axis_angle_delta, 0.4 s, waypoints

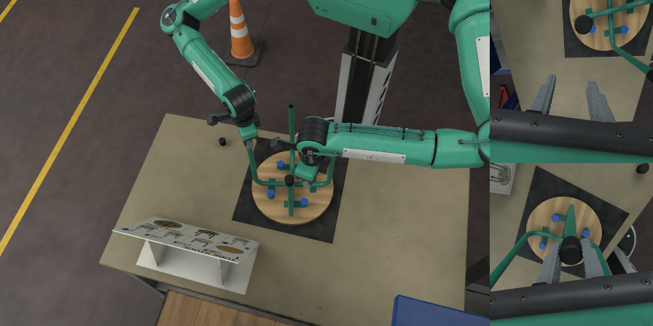R 495 -141 341, 0 0 -100, -61 -79 0, 27. L 549 113 430, -1 0 -100, -100 -10 1, 42. Base. Camera 1001 336 1431, -35 -35 -87, -55 83 -12

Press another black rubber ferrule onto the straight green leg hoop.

right position: 0.0 0.0 -1.1; gripper: 1.8
left position: 0.0 0.0 0.0; rotation: 0.98 0.18 -0.02 0.1
base: 0.0 0.0 0.0
